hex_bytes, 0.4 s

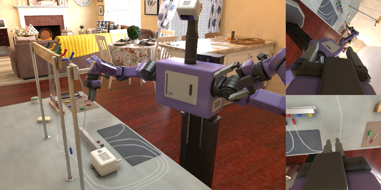R -300 497 1283, -15 99 1, -68 -11 73, 17. L 303 271 828, -63 54 56, -59 -80 11, 94. Base. Camera 674, 0 35 94, 100 0 0

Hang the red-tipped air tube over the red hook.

7209AEB7C8F170AA5FD27800800800800800800000800800800
